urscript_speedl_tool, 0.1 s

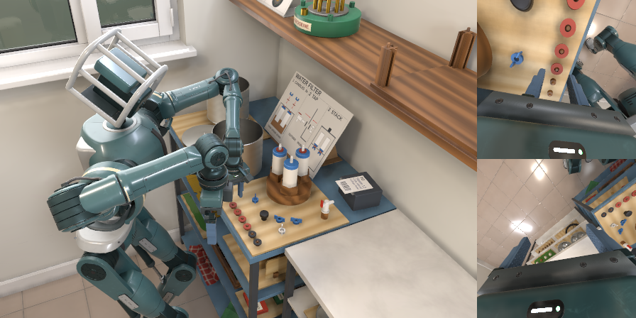R -56 758 783, 0 100 0, 6 0 100, 110. L -17 1042 1207, 0 100 0, -91 0 -42, 44. Base. Camera 1108, 0 59 81, 100 0 0

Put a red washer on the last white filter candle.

speedl(in_tool([0.000, 0.000, 0.000, 0.00, 0.00, 0.00]), a=5) # right
rq_move(0) # right
speedl(in_tool([0.000, 0.003, 0.094, 0.00, 0.00, 0.00]), a=5) # left
rq_move(160) # left
set_base([0.000, 0.000, 0.00])
